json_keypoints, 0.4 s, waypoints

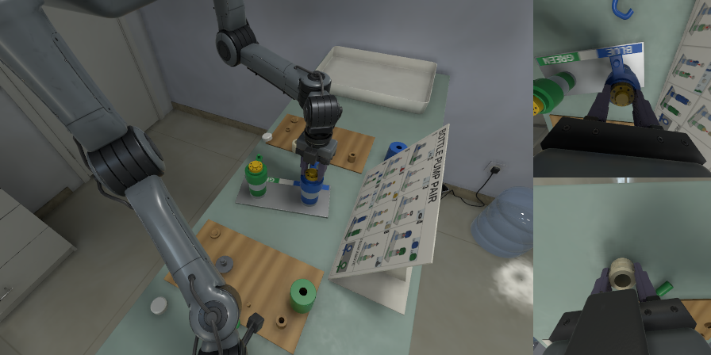R 410 -403 27, 0 0 -100, -99 -17 0, 42. L 366 101 143, 0 0 -100, 100 -5 0, 40. Base. Camera 507 -407 724, -33 56 -76, 89 46 -4
{"right": {"points": [409.6, -402.9, 146.9, 440.4, -397.6, 27.0, 379.5, -408.0, 26.8]}, "left": {"points": [365.7, 101.6, 262.9, 395.4, 99.8, 142.8, 335.6, 102.6, 142.9]}, "base": [0.0, 0.0, 0.000]}

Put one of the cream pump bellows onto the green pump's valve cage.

{"right": {"points": [409.5, -403.0, 146.9, 432.2, -399.1, 27.0, 387.5, -406.7, 26.8]}, "left": {"points": [365.7, 101.6, 262.9, 401.4, 99.5, 142.8, 329.5, 102.9, 142.9]}, "base": [0.1, 0.2, 0.000]}
